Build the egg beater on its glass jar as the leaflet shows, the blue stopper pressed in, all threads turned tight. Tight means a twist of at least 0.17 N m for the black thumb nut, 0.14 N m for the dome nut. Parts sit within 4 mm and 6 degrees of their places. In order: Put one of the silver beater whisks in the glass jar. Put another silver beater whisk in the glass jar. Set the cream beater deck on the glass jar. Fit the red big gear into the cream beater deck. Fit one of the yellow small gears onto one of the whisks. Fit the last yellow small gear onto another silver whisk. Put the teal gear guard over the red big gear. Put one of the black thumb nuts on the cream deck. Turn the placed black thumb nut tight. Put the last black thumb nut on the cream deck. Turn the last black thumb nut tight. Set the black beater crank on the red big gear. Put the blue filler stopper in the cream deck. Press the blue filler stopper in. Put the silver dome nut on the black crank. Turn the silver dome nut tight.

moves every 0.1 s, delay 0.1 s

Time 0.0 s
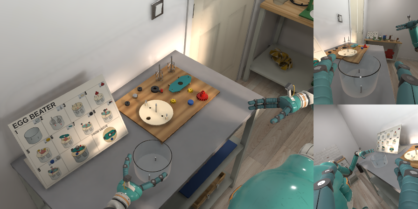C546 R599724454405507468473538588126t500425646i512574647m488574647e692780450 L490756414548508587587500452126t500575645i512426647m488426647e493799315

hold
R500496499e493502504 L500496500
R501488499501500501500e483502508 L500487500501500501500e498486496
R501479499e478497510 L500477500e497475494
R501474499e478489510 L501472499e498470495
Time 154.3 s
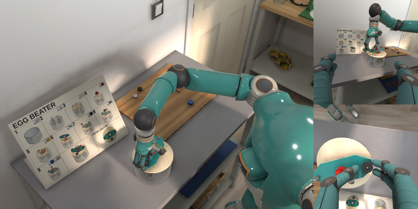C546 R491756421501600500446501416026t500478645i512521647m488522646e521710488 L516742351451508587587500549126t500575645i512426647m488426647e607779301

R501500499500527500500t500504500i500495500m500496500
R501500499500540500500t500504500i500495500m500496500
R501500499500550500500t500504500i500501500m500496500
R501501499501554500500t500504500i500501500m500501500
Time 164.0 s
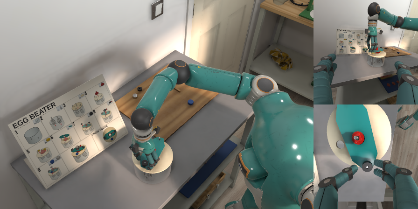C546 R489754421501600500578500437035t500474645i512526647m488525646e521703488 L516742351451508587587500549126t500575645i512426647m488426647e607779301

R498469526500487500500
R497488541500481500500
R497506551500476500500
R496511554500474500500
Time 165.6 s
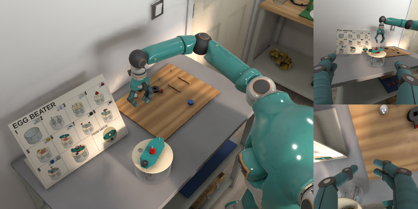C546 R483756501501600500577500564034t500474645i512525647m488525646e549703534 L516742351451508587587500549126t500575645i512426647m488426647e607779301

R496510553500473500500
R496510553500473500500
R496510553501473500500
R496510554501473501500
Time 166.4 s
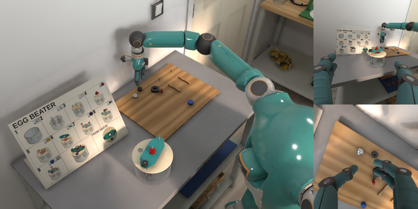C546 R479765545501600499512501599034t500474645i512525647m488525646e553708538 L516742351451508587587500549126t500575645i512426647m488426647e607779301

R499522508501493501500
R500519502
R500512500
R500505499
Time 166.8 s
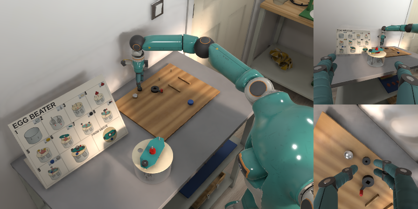C546 R479775551501600500501500600034t500474645i512525647m488525646e552712538 L516742351451508587587500549126t500575645i512426647m488426647e607779301

hold
hold
hold
R500505500
R500509500
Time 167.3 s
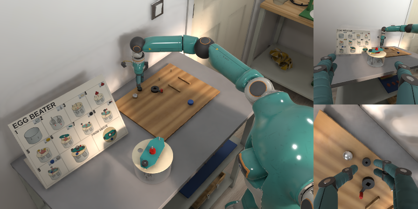C546 R479776551500600500501500600034t500474645i512525647m488525646e553712538 L516742351451508587587500549126t500575645i512426647m488426647e607779301

R499514500500500499500
R499516500
R500514500
R500508500
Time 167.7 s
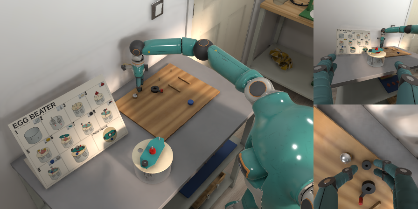C546 R479782551501600500501500600034t500474645i512525647m488525646e551715538 L516742351451508587587500549126t500575645i512426647m488426647e607779301

R500504499
R500503499
hold
hold
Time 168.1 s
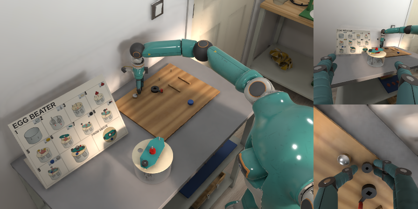C546 R479784551501600500501499600034t500474645i512525647m488525646e551716538 L516742351451508587587500549126t500575645i512426647m488426647e607779301

hold
Rt500505500i500495500m500495500
hold
Rt500505500i500495500
Rt500505500i500495500m500495500
Rt500505500i500495500m500496500
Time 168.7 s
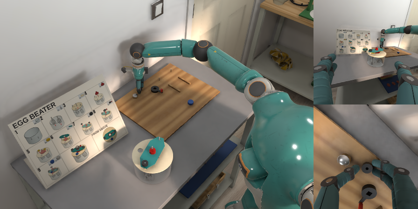C546 R479784551501600500501500600026t500478645i512521647m488521646e551716538 L516742351451508587587500549126t500575645i512426647m488426647e607779301

Rt500505500i500495500m500496500
Rt500505500i500495500m500495500
Rt500500499i500494500m500501500
Rt500508497i500494498m500495498
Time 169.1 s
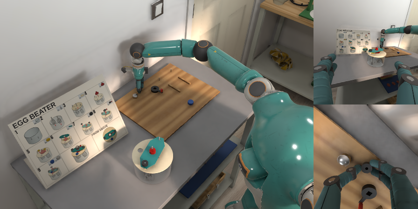C546 R479784551501600500501500600018t500482646i512517647m488518647e551716538 L516742351451508587587500549126t500575645i512426647m488426647e607779301

Rt500516493i500489495m500489495
Rt500519492i500488494m500486495
Rt500514494i500490495m500489496
R500498500t500514494i500490496m500488496
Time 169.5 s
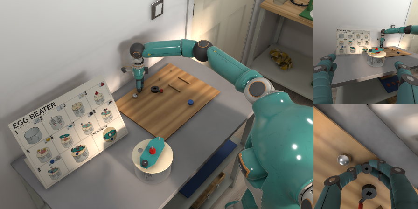C546 R479784551501600500501500600014t500484645i512515646m488517646e551716538 L516742351451508587587500549126t500575645i512426647m488426647e607779301

R500493501i500489496
R500489501t500515494
R500488500
R501491500i500488496m500487496
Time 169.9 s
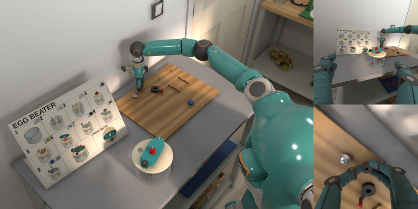C546 R479782551501600500501500600014t500484645i512515646m488517646e552715538 L516742351451508587587500549126t500575645i512426647m488426647e607779301

R501495500t500516493
Ri500487495m500486495
hold
Rt500517493
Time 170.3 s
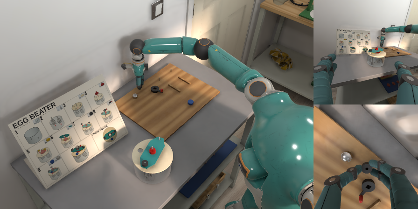C546 R479779551501600500501500600014t500484645i512515646m488517646e552714538 L516742351451508587587500549126t500575645i512426647m488426647e607779301

R500495497t500517492i500486494m500485494
R502485490t500518492
R505474481500496501500m500484494
R507467472500490501500e512480506
R509467463500484500500t500519491i500485494e510481504
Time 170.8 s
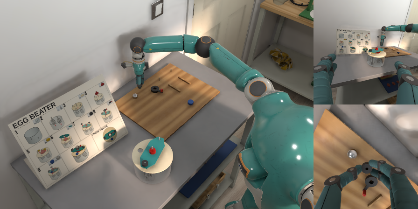C546 R480773546500600501499499600014t500485645i512515646m488517646e554710540 L516742351451508587587500549126t500575645i512426647m488426647e607779301

R511474456500481499500m500484494e509487503
R512481453500476499500m500483493e507490502
R512487451500469499500
R512487450500465500500
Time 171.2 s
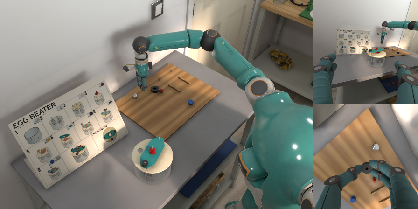C546 R485762529500600501471499596014t500485645i512515646m488517646e558704541 L516742351451508587587500549126t500575645i512426647m488426647e607779301

R512488449500464500500
R512488450500464500500
R512488450500464500500
R512488450500464499500
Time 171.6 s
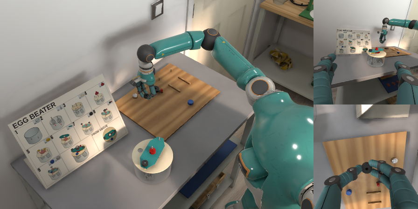C546 R490756507499600502426498567014t500485645i512515646m488517646e557703540 L516742351451508587587500549126t500575645i512426647m488426647e607779301

R512488449500464499500
R512488449500464499500e481500486
R512488450500465500500e480499484
R513489450500466500500e478500481
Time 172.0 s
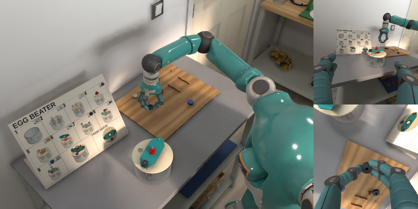C546 R495751485499600502402499520014t500485645i512515646m488517646e550703535 L516742351451508587587500549126t500575645i512426647m488426647e607779301

R513489449500468500500e476500477
R511492452500473500500
R510498457500480499500
R509504466500486499500
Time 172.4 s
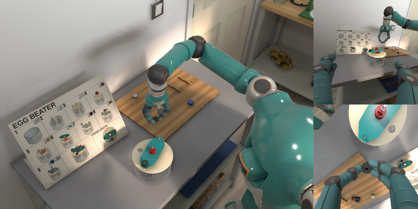C546 R500747464498600501404498473014t500485645i512515646m488517646e540703526 L516742351451508587587500549126t500575645i512426647m488426647e607779301

R506506475499491500500
R504506482499495500500
R503505487
R502504492
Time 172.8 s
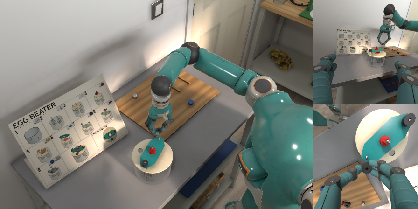C546 R503749452498600501409499458014t500485645i512515646m488517646e534705519 L516742351451508587587500549126t500575645i512426647m488426647e607779301

hold
hold
R500500500
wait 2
R500502500
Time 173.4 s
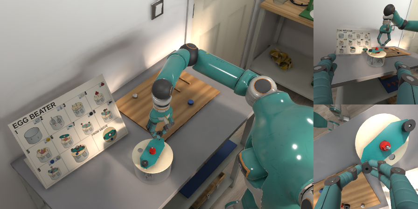C546 R504750450499600501409499458014t500485645i512515646m488517646e533706517 L516742351451508587587500549126t500575645i512426647m488426647e607779301

R500504500500500501500
R500505500
R500505501
R501506501
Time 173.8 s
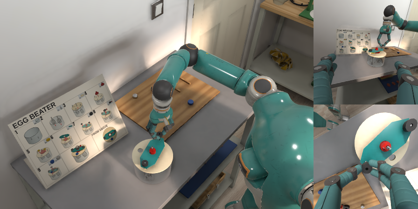C546 R504751450498600501409498458014t500485645i512515646m488517646e533706518 L516742351451508587587500549126t500575645i512426647m488426647e607779301

R501506500
R500505500
R499505500
R500506500
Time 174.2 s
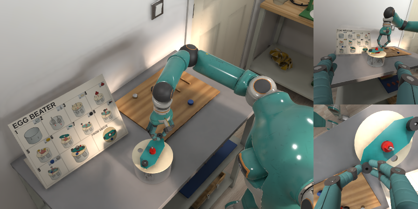C546 R504753450498600501409498458014t500485645i512515646m488517646e533707518 L516742351451508587587500549126t500575645i512426647m488426647e607779301

R500505500
R500504500
R500503500
hold
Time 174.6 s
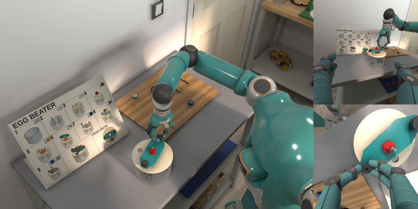C546 R504755450498600501409498458014t500485645i512514646m488517646e533708518 L516742351451508587587500549126t500575645i512426647m488426647e607779301

hold
R500501499500514500500t500516493i500487495m500486495
R501501499500530500500t500514494i500489496m500487495
R501501499500543499500t500512495i500490496m500488495e499495498
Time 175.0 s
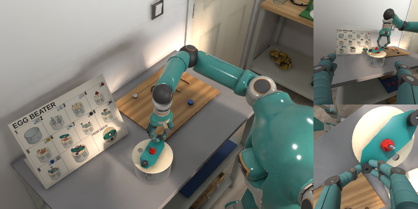C546 R504756450498600501404498471014t500485645i512514646m488517646e533708518 L516742351451508587587500549126t500575645i512426647m488426647e607779301

R500501499499552498500t500511496i500491497m500489496
R500501499499557499500
R500501499499558499500t500510496i500492497
R499501498499558499500m500490496
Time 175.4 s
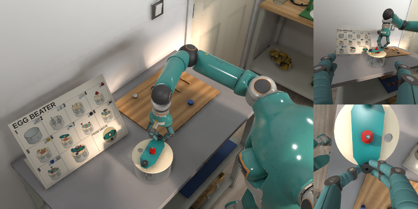C546 R504756450500600501411499545014t500484645i512515646m488517646e533707517 L516742351451508587587500549126t500575645i512426647m488426647e607779301

R499501498499557500500m500490497
R499501499500558500500t500510497e501495500
R499501499500558500500
R499501499500558500500t500509497i500493498
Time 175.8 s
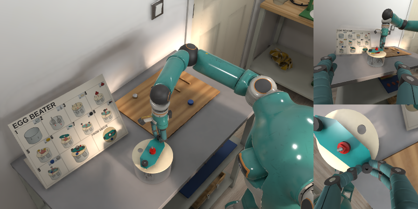C546 R503755449501600501475499597015t500484645i512515646m488517646e533706517 L516742351451508587587500549126t500575645i512426647m488426647e607779301

R499501499500557500500
R499501500500557500500
R499501500500557500500m500490497e501495501
R499501500499558500500
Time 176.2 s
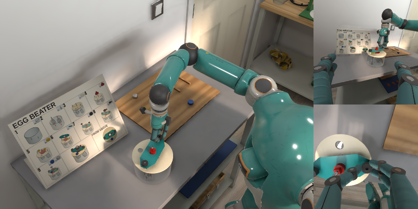C546 R503756450501600501556499583015t500484645i512515646m488517646e533704517 L516742351451508587587500549126t500575645i512426647m488426647e607779301

R499501500499558500500
R499501500500558500500
R499501501500557500500
R499501501500557500500e502494501
